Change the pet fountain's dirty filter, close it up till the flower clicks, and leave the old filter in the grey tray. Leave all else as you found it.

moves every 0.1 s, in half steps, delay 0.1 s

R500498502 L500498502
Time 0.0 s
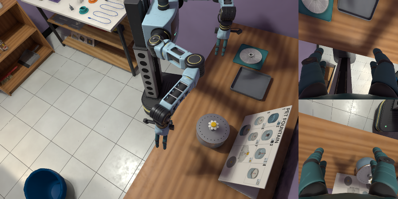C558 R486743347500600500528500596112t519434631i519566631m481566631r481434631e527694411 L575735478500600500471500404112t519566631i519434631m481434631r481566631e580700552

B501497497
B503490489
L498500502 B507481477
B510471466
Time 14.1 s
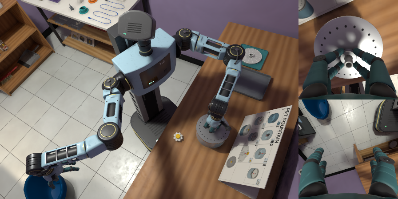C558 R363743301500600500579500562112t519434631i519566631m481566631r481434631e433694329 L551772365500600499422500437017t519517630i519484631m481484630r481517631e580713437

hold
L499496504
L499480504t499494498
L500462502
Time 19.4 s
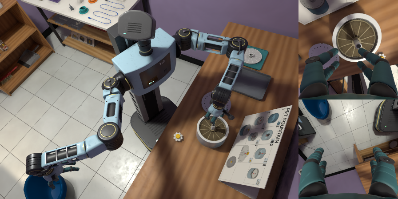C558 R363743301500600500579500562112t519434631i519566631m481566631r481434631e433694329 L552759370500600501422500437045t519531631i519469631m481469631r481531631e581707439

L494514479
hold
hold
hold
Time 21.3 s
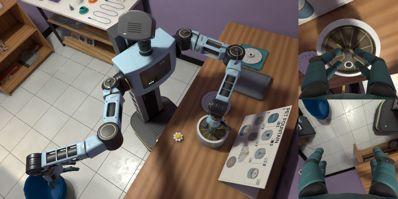C558 R363742301500600500579500562112t519434631i519566631m481566631r481434631e433694329 L551774365500600500422500437027t519520631i519478631m481476631r481523631e580714437

L501512504t500495500i500504500m500504500r500496500
Lt500495500i500504500m500504500r500496500
Lt500495500i500504500m500504500r500496500
Lt500501500i500504500m500504500r500496500
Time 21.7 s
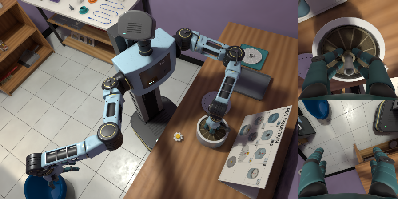C558 R363743301500600500579500562112t519434631i519566631m481566631r481434631e433694329 L551776366500600500422500437016t519514631i519482631m481481631r481518631e580715437

Lt500502500i500504500m500504500r500496500
Li500504500m500504500r500496500
Li500504500m500504500r500496500
Li500502500m500504500r500501500
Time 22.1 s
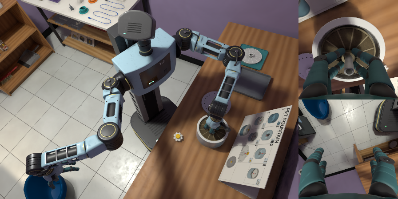C558 R363743301500600500579500562112t519434631i519566631m481566631r481434631e433694329 L551776366500600499422500437013t519516631i519486631m481485631r481515631e580715437

Lt500499500i500501500m500499500r500499500
L500496502t500496498i500505498m500504498r500494498
L500482502t500493497i500510496m500509496r500489496
L500464502t500493498i500511496m500510496r500489496
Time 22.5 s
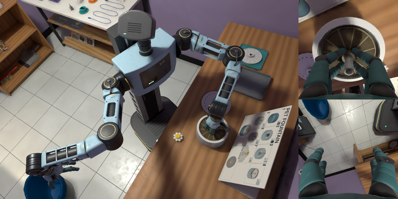C558 R363743301500600500579500562112t519434631i519566631m481566631r481434631e433694329 L551776366500600499422500437010t519514630i519488631m481487630r481513631e580715437

L500444502t500496499i500508497m500507498r500492497
L499432504
L500424502e501462496
L503426507i500508497r500492497
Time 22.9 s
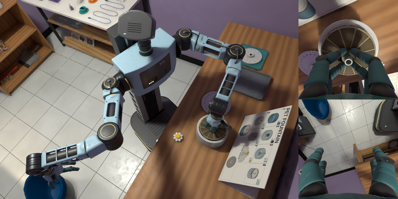C558 R363743301500600500579500562112t519434631i519566631m481566631r481434631e433694329 L551766365500600499422500437008t519513630i519489630m481488630r481513631e580710437

L524436527t500495498i500509496m500508496r500490496
L546450551i500511495m500510496r500489495
L567476577t500494498r500488495
L581498592
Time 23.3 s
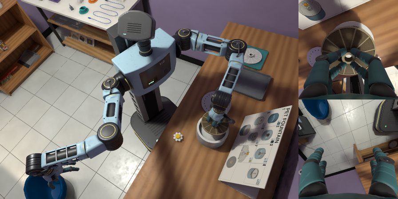C558 R363743301500600500579500562112t519434631i519566631m481566631r481434631e433694329 L555756370500600499422500437007t519512630i519489630m481489630r481512630e584706445

L586516599
L588524599
L586528597
L586532597
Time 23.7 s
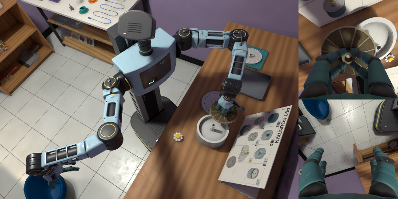C558 R363742301500600500579500562112t519434631i519566631m481566631r481434631e433694329 L570758387500600499422499437006t519512630i519489630m481489630r481512630e588707465

L586532597
L586532599
L586532597
L586532597t499496499i500509496m500507497r500490496
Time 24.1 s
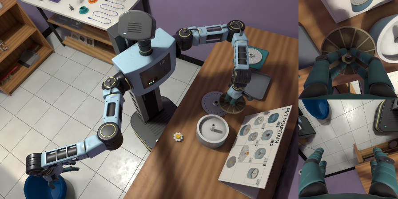C558 R363742301500600500579500562112t519434631i519566631m481566631r481434631e433694329 L585764403500600499422499437006t519512630i519489630m481489630r481512630e587709483

L586532597t499498499i500507497m500505498r500492497
L586532597
L584532597t500496499i500508497m500507498r500491497
L584532597t500495498i500509496m500509497r500490496
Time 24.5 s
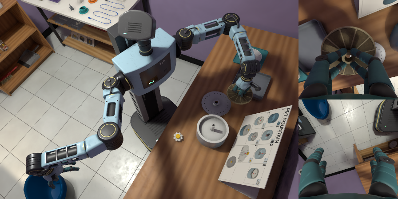C558 R363742301500600500579500562112t519434631i519566631m481566631r481434631e433694329 L600770420500600499422499437007t519513630i519489630m481488630r481512630e582709497

L584532595t500494498i500511496m500510496r500488495
L584532595
L581534592
L574534585
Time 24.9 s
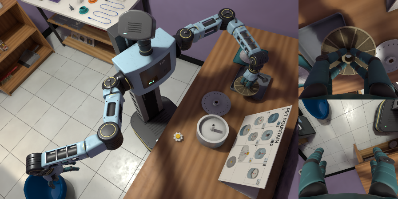C558 R363742301500600500579500562112t519434631i519566631m481566631r481434631e433694329 L615776437499600499422499437006t519512630i519489630m481489630r481512630e579708504

L557534565
L537530543
L518520524
hold
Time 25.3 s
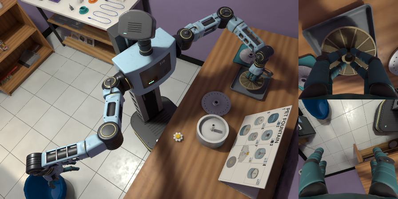C558 R363742301500600500579500562112t519434631i519566631m481566631r481434631e433694329 L625782447499600499422499437006t519512630i519489630m481489630r481512630e578708505

Lt499496499i501509496m501507497r501490496
Lt499498499i501507497m501505498r501492497
Li501507497m501505498r501492497
Li501507497m501506498r501492497
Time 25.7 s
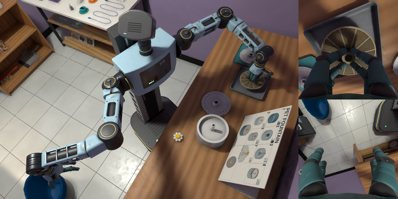C558 R363742301500600500579500562112t519434631i519566631m481566631r481434631e433694329 L625782448500600499422500437007t519513630i519489630m481488630r481512631e578708506

Li501507497m501506498r501492497
L498498500
L496498497
hold
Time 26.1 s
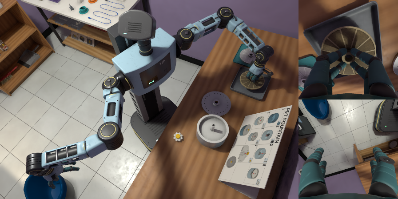C558 R363742301500600500579500562112t519434631i519566631m481566631r481434631e433694329 L625782448500600499422500437007t519513630i519489630m481488630r481512631e578708506

hold
hold
L500510502
L500522502
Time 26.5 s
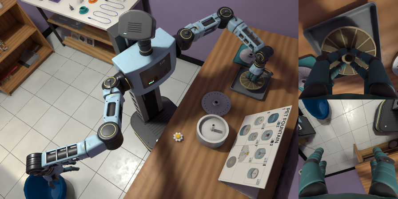C558 R363742301500600500579500562112t519434631i519566631m481566631r481434631e433694329 L625783448500600499422500437007t519513630i519489630m481488630r481512631e578708505

L500538502
L498544502
L498540502
L498528502t500496499i501509496m501508497r501490496
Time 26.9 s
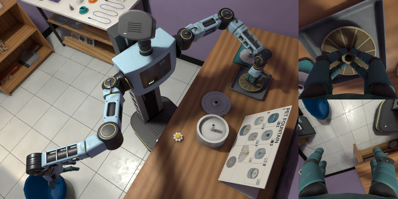C558 R363742301500600500579500562112t519434631i519566631m481566631r481434631e433694329 L625790448500600500422500437007t519513630i519489630m481488630r481512631e579709504

L500516502t500495498i501510495m501510496r501489495
L500506502t500497499i501507497m501506497r501492496
Li501506497
Lm501505498r501492497
